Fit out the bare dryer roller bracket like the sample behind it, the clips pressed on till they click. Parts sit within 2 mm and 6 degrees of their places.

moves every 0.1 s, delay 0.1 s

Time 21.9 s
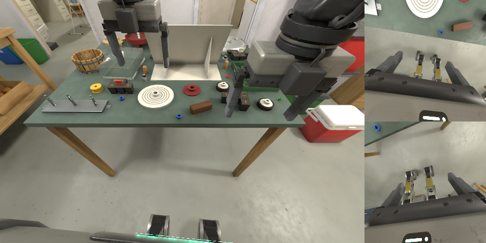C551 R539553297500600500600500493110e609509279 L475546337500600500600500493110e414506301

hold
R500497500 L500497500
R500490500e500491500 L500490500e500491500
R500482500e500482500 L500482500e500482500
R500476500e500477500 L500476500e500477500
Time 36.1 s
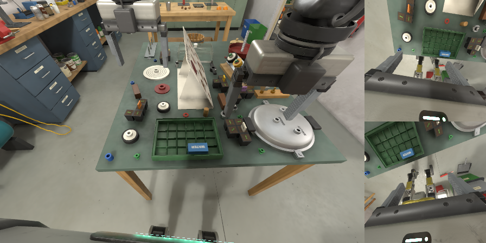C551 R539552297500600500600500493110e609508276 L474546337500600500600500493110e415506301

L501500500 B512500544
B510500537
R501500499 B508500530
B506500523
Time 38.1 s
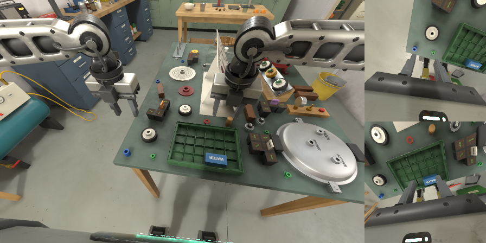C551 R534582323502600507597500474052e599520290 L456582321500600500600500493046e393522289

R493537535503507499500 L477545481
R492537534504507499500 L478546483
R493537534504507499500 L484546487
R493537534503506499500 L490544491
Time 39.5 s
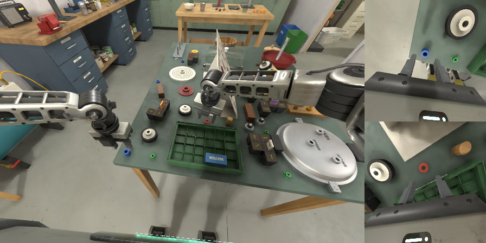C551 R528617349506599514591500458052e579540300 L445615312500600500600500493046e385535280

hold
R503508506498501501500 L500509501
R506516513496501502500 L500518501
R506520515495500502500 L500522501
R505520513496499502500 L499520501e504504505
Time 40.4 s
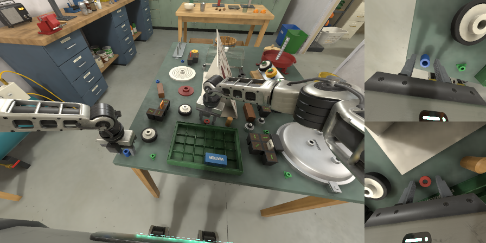C551 R531629356503600507590500457052e572548300 L445627312500600500600500493046e387539283

hold
R501500500500500500460 L500500500500500500460
R500500500500500500460 L500500500500500500460
R500500500500500500466 L500500500500500500460
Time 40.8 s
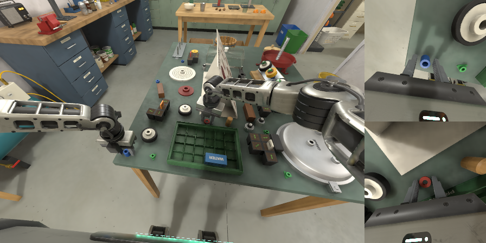C551 R531629356503600507590500457029e572548300 L445627312500600500600500493025e387539283

hold
hold
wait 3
R499489498 L500486500
R497477494 L500470500
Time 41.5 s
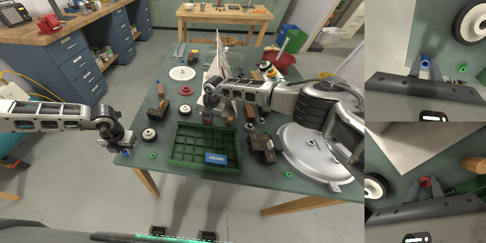C551 R531629356503600507590500457028e572548300 L445627312500600500600500493022e387539283

R493467486 L500456500
R491464477 L500448499
R496464471500499500500 L500444500
R503467467499498500500 L500446500
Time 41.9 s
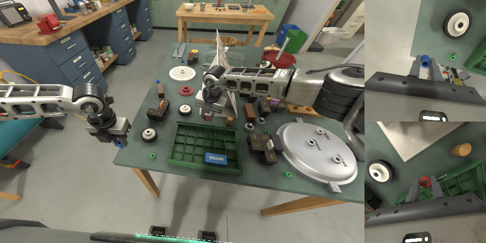C551 R528614349503600508590500457028e578541300 L445607312500600500600500493022e384533279

R512470465499497500500 L500456500
R518473464499496500500 L500468500
R521476463499496500500 L500483500e501492500
R521476463499496500500 Le500494500
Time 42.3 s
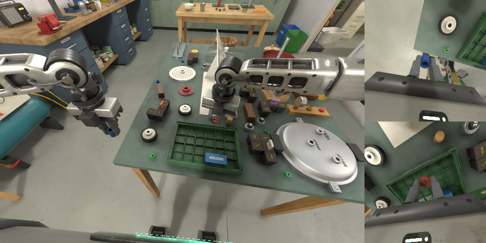C551 R534602334503600508592500462028e592533295 L445590312500600500600500493022e382528276

R521476464499496500500
R520478466499497500500
R516482472499497500500
R512487480
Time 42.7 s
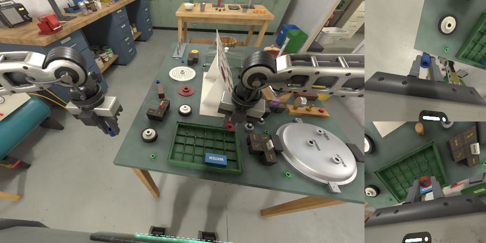C551 R542592319502600508594500467028e605528286 L445590312500600500600500493022e382527277

R506493490500499500500 L500500500
R502498497
hold
hold
B500500498
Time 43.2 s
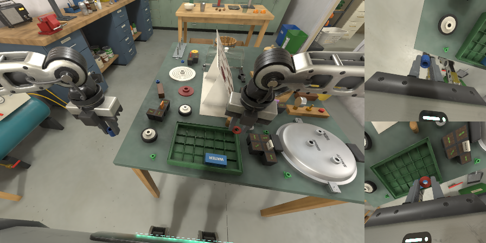C551 R545590315502600508595500468028e609526282 L445590312500600500600500493022e382527276

B499500493
B497500486
B496500479
R501500499 B494500471
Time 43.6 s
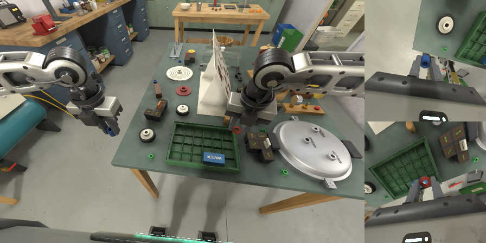C551 R545590315502600508595500468028e609526283 L445590312500600500600500493022e382527276

L501500500 B493500464
B492500457
B491501451
B490501445
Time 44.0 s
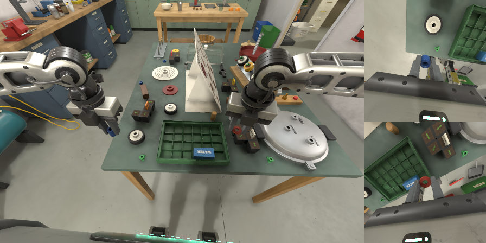C551 R545590315502600508595500468028e608526284 L445590312500600500600500493022e381527275

L500500500 B489501439
B488500434
B487501430
B486501426
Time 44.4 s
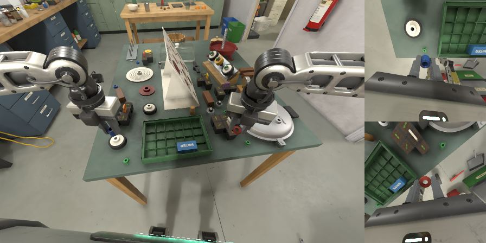C551 R545590315502600508595500468028e608526285 L445590312500600500600500493022e381527274

R500500499 L500500500 B485501423
B485501420
R501500500 B485501418
B484501417
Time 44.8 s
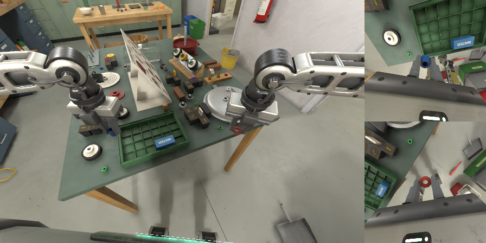C551 R545590315502600508595500468028e608526286 L445590312500600500600500493022e381527274

B484501416
B484501416
B485501416
B485502418
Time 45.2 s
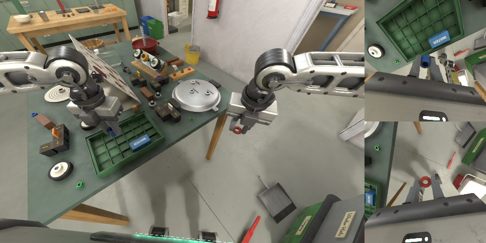C551 R545590315502600508595500468028e608526286 L445590312500600500600500493022e381527274

B485502420
B485501422
B486500425
B487501429
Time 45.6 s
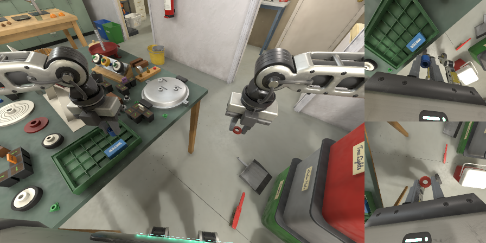C551 R545590315502600508595500468028e608526286 L445590312500600500600500493022e381527274

B488501434
B489501439
B490500445
R500500500 B491500451
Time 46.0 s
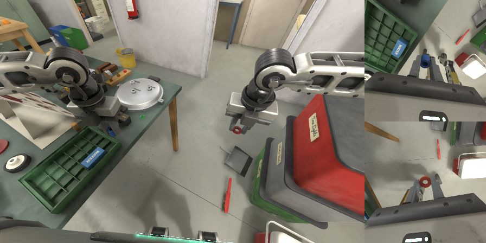C551 R545590315502600508595500468028e608526285 L445590312500600500600500493022e382527275

B492500457
R499500500 L499500500 B493501463
B494500470
B496500477
